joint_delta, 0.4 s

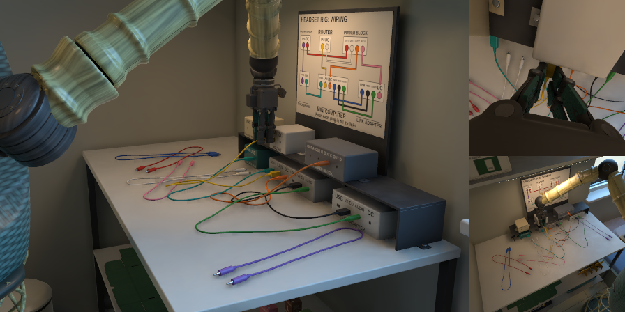R joints 137 34 18 92 -46 -57 64, 800 -386 138, 1 0 -100, -70 -72 0, 14. Torso joints 559. Camera -560 -875 464, 89 38 -26, 39 -92 -1

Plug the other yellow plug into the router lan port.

R500500500501500501501510
